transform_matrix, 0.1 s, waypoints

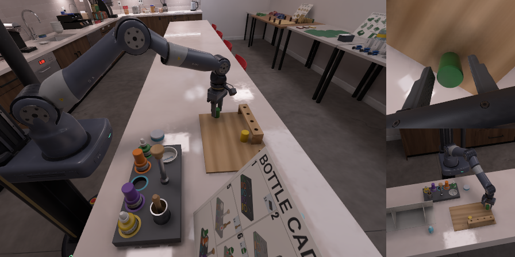R 661 204 38, 0 0 -100, -62 -79 0, 49. Base. Camera 527 -490 508, 2 77 -63, 100 -6 -4
matrix: 0.788 -0.615 -0.002 0.661 -0.615 -0.788 0.000 0.204 -0.002 0.001 -1.000 0.038; gripper: 0.049
base: 0.000 0.000 0.000

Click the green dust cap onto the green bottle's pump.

matrix: 0.783 -0.622 -0.006 0.661 -0.622 -0.783 -0.006 0.204 -0.001 0.009 -1.000 0.038; gripper: 0.009
